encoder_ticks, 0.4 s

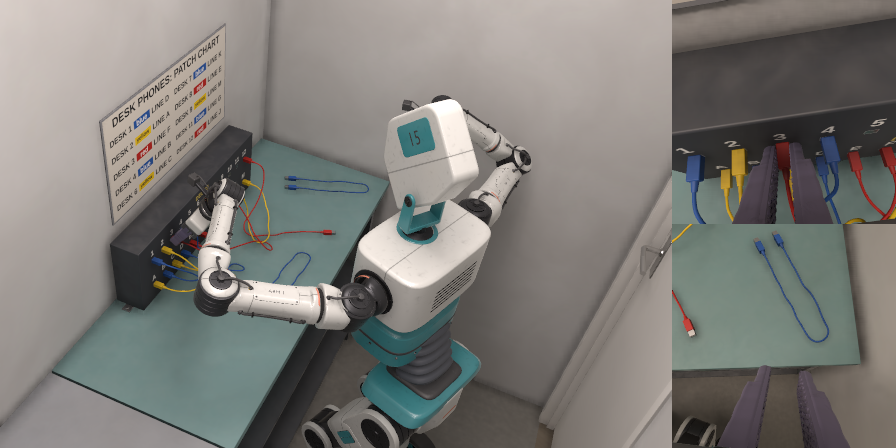R joints 88 81 -50 124 99 -101 32, 394 -347 215, 40 8 -91, 20 -98 0, 28. L joints 109 54 -99 103 70 -83 71, 584 323 156, 53 22 -82, 37 -93 -1, 13. Torso joints 305. Camera -560 1135 1472, 46 -59 -66, -72 -68 12
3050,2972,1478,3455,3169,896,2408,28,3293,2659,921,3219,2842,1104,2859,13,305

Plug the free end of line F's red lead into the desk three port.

3050,2972,1478,3454,3170,895,2408,28,3307,2671,905,3252,2820,1115,2886,28,304
